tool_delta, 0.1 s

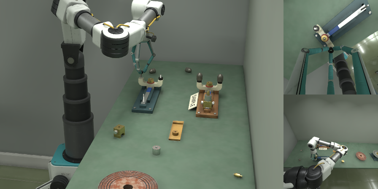R -6 690 1861, -1 100 0, -97 -1 -22, 16, tips 0 -13 199, 13 7 199, -13 7 199. Base. Camera 795, 0 40 92, 100 1 0

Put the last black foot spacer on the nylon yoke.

R500499508500500500485t500506498i491496497m510494496 B500500500
